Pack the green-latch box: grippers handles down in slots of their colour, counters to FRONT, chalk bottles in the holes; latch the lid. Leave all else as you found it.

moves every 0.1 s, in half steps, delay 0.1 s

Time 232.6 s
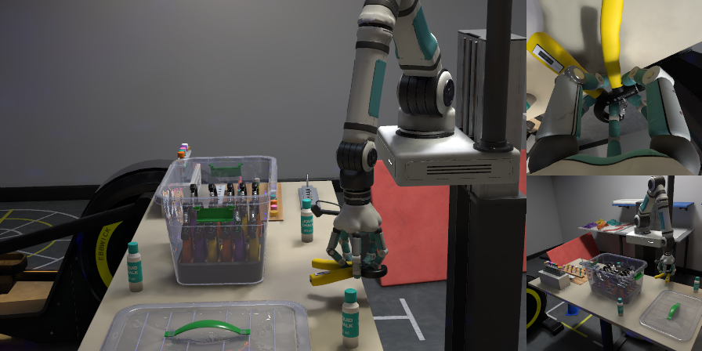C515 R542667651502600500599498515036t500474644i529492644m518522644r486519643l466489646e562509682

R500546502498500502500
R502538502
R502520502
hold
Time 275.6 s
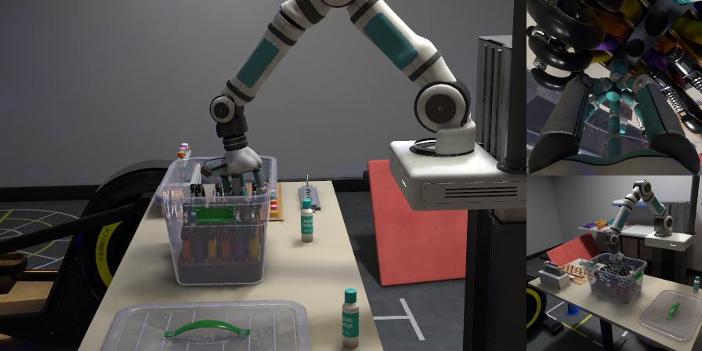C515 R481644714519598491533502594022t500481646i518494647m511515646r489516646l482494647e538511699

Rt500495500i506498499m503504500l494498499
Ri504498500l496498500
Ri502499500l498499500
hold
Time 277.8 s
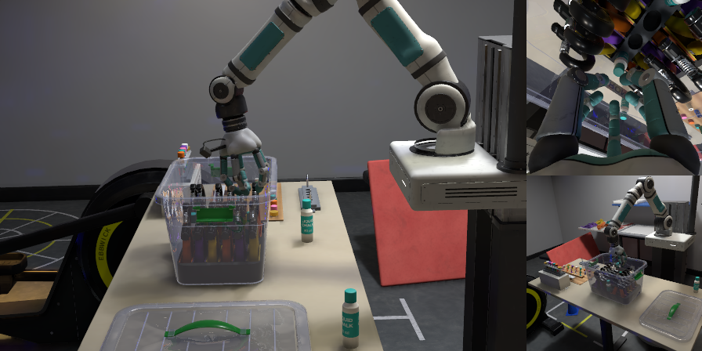C515 R481627714519598491533502594038t500473646i526491646m516522646r484522646l474492647e549503696

R517402462498480502500
R531426429493464505500
R542460404493450507500
R547486393493444509500
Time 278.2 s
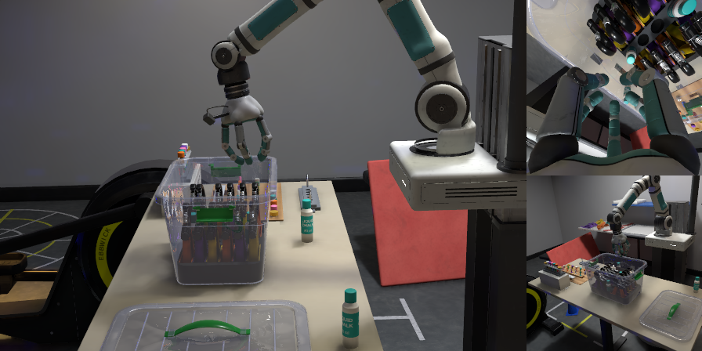C515 R487608700517598493510506599038t500473646i526491646m516522646r484522646l474492647e563495688

R550498387491442509500
R550498387491440509500
R550500387493440509500
R550500387493440507500
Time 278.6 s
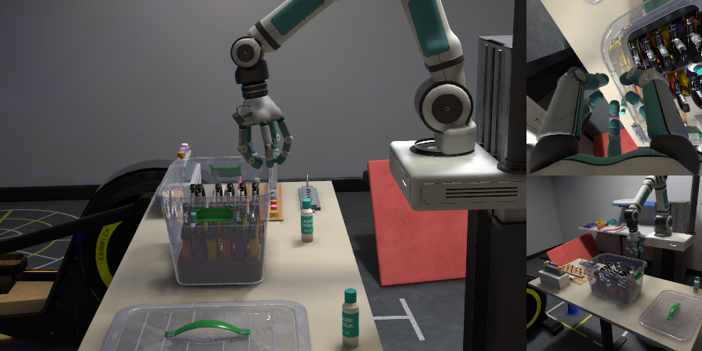C515 R496608679514599494471509595038t500473646i526491646m516522646r484522646l474492647e575491682

R548500387493440507500
R548500387493440507500
R548504387495440507500
R550508387495440507500
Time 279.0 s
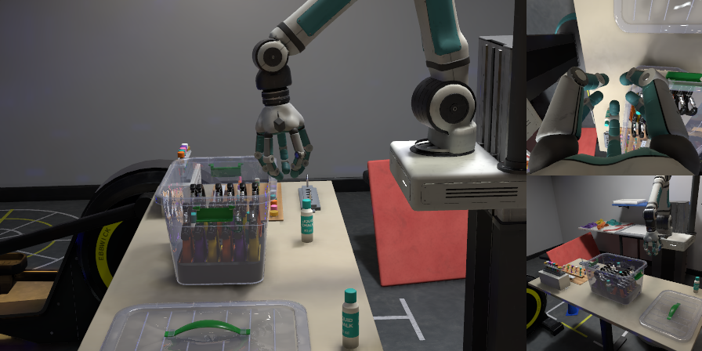C515 R506608655510599497433509573038t500473646i526491646m516522646r484522646l474492647e582490679

R548514389495440507500
R548522389495442507500
R545528391495442505500
R545534393497442506500
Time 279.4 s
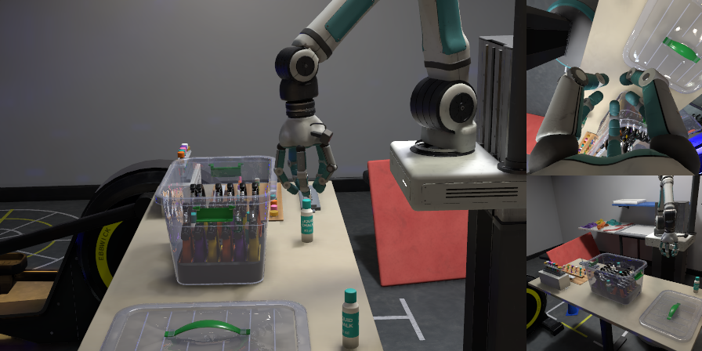C515 R517612631506600499407506537038t500473646i526491646m516522646r484522646l474492647e582490675

R545540393497444506500
R545546395498444504500
R542550400498446504500
R537552408500452504500
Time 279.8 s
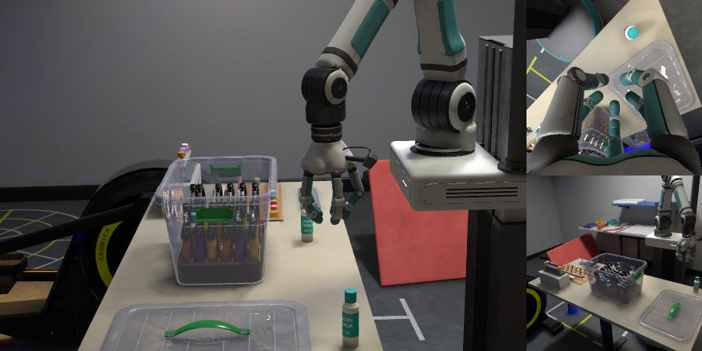C515 R526621608503600500400503496038t500473646i526491646m516522646r484522646l474492647e577493664

R531542427500462504500
R522530448498472502500
R511516473498486500500
R503506492498496500500
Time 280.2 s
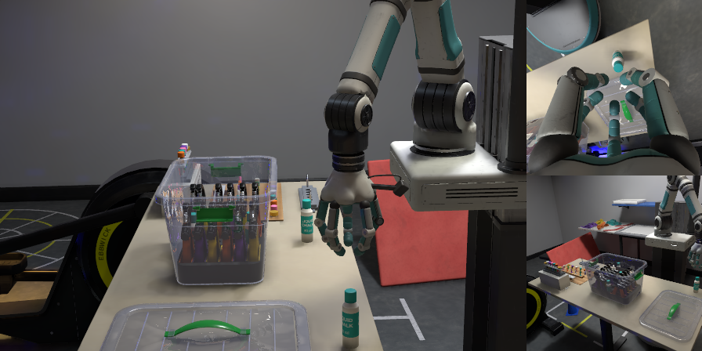C515 R532630594500600501405501470038t500473646i526491646m516522646r484522646l474492647e574496654

hold
hold
R502498502500500500500
hold
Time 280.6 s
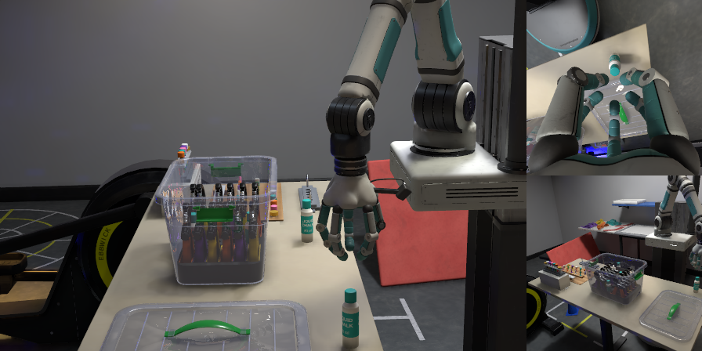C515 R532630594500600500405500470038t500473646i526491646m516522646r484522646l474492647e574496654

R500514502
R500542502
R500568502
R500582502
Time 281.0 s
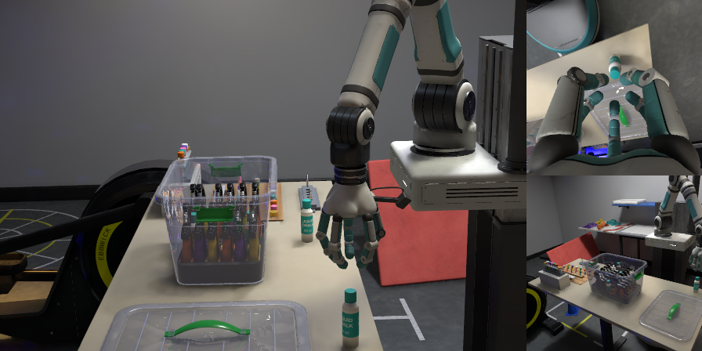C515 R532638594500600501405501470038t500473646i526491646m516522646r484522646l474492647e570499649

R500576502
R500560502
R500536502
R502514502
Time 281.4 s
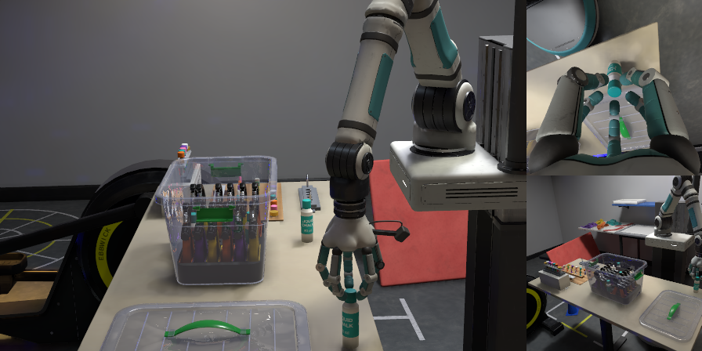C515 R532651594501600501405501470038t500473646i526491646m516522646r484522646l474492647e565505641

R502502502
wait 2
Rt500502500i497501500m498498500r501497500l503501500
Rt500504500i496502500m498496500r502496500l505502500
Ri496502500m498496500
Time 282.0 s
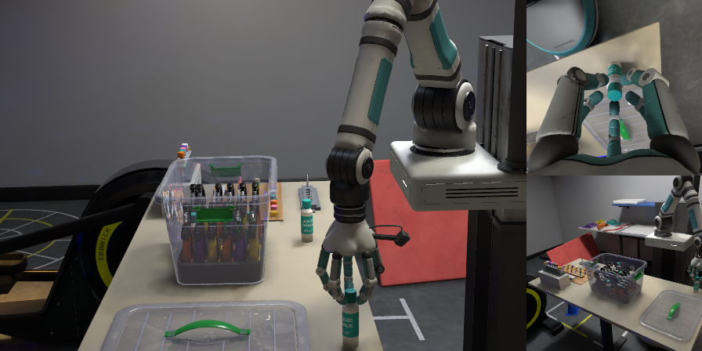C515 R532652594500600500405500470036t500474646i525492647m515521646r485521646l476492647e565505641

Rt500504500i495502500m497496500r503496500l505502500
Rt500504500i495501500m497497500r503496500l505502500
Rt500504500i495501500m497496500r503496500l505501500
Rt500504501i495501500m497496500r503496500l505502500
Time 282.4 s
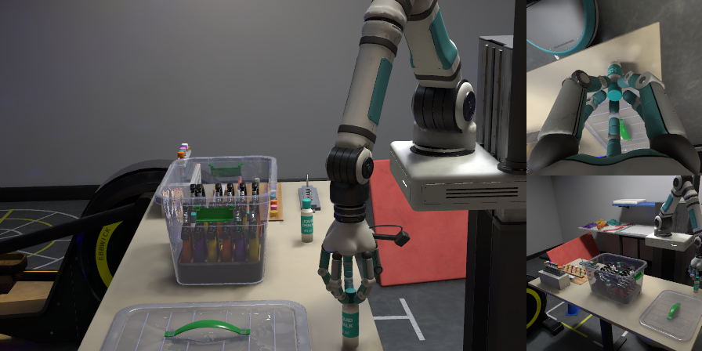C515 R532652594500600500405500470025t500480646i519494647m512517646r488516647l481494647e565505641

Rt500504501i495502500m497496500r503496500l505502500
Rt500505500i499500500m500499500r503496500l501500500
Rt500502498i495502497m498497498r503497498l505501497
Rt500506496i489504494m494491494r506492494l511503494
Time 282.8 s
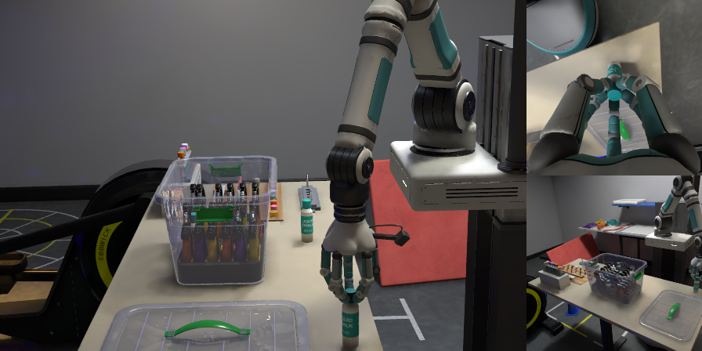C515 R532652594500600500405500470020t500483647i517494647m511515647r490514648l484495647e565505641

Rt500509494i485505491m491488491r508488491l515505491
R500482504i486505492m492489493r508489492l514505492
R497456510r508490493
R486432531t500508496
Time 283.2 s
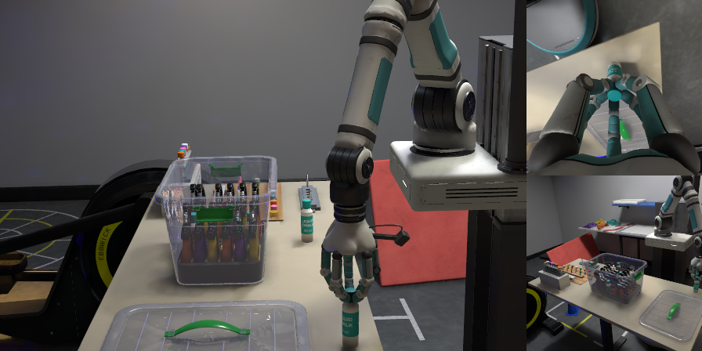C515 R531648594500600500405500470018t500484646i516494647m510514646r490513646l485495647e566503644

R473418559i486505492m492489493
R462414580t500509495i484505491m491487492r509488492l515505491
R457414588
R457414590
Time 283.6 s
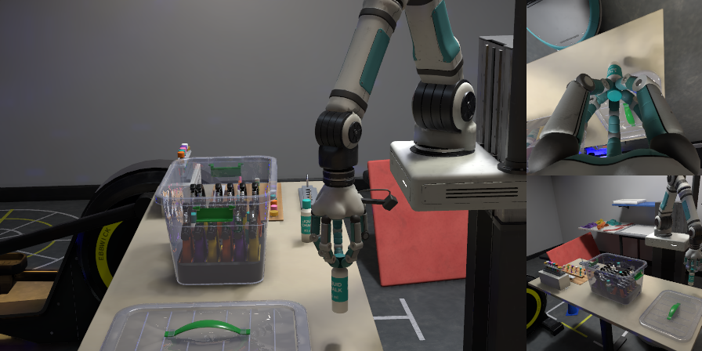C515 R525633607500600500405500470017t500483646i516494647m510514646r490513646l485495647e573494661

R457412590m491488492
R457412590
R457412590
R455414591
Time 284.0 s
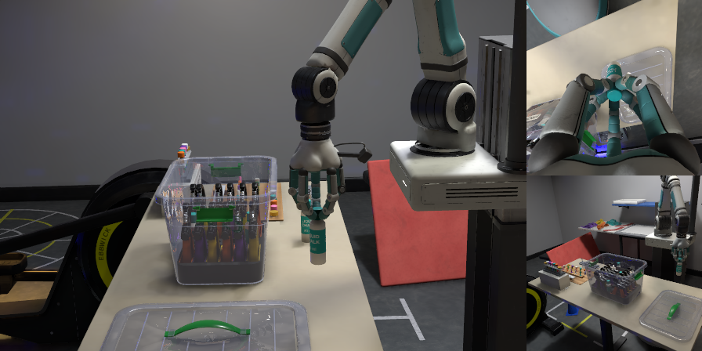C515 R515612628500600499405500470017t500484646i516494647m510514646r490513646l485495647e583490675

R455414591
R455414591
R455416593
R452426597
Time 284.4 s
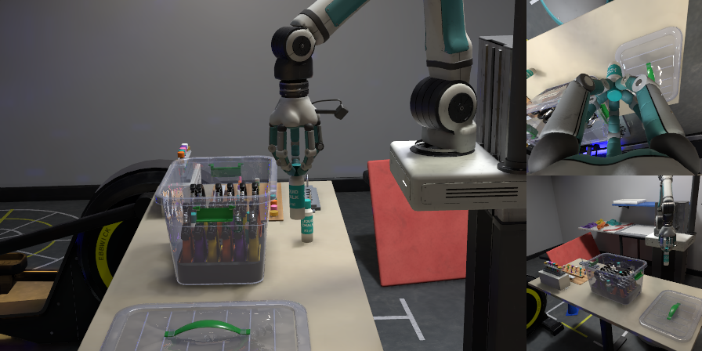C515 R506596644500600499405500470017t500484646i516494647m510514646r490513646l485495647e591489681

R447438604
R444456610
R442474616
R442496618
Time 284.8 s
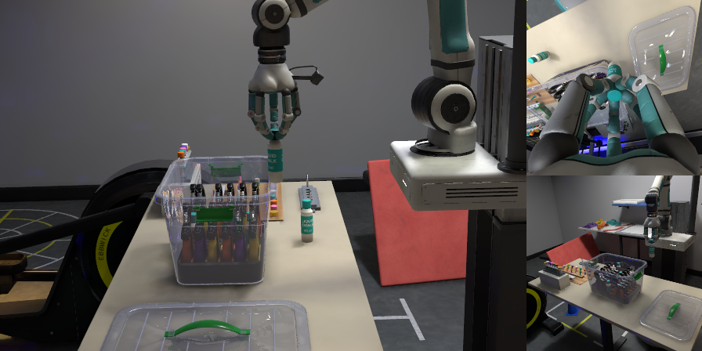C515 R495585666501600499405500470017t500484646i516494647m510514646r490513646l485495647e589489682

R442516618502500502500
R442536614
R443548610
R445556606
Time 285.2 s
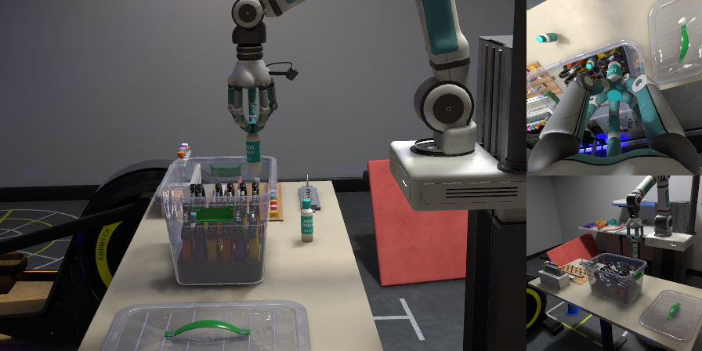C515 R482589690500600499405500470017t500484646i516494647m510514646r490513646l485495647e575491684

R449558605
R457550592
R465538570
R479524544
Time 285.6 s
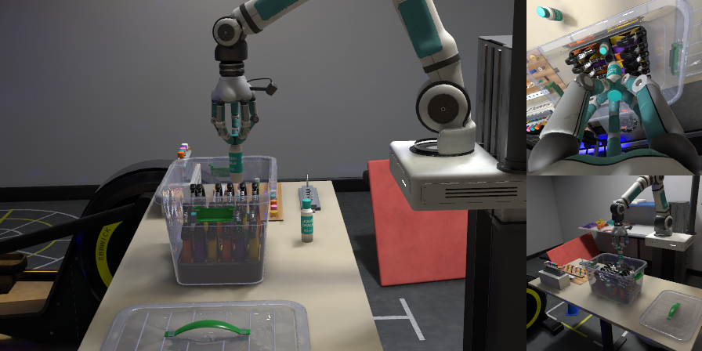C515 R471601712500600500405500470017t500484646i516494647m510514646r490513646l485495647e561496690

R492512519
hold
hold
hold
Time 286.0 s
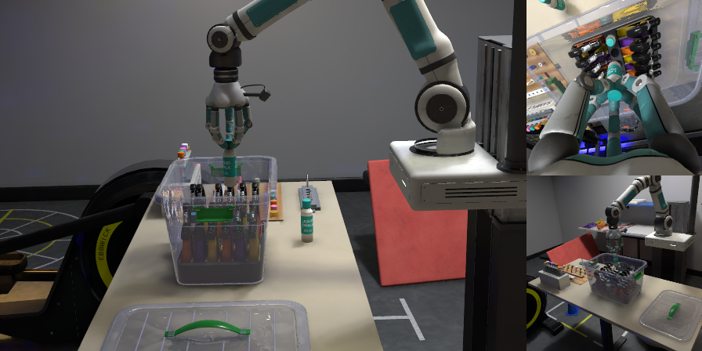C515 R470603714500600500405500470017t500484646i516494647m510514646r490513646l485495647e559496691

R500522500
R498548498
R498568498i484506490r510489491
R500574500498500500500
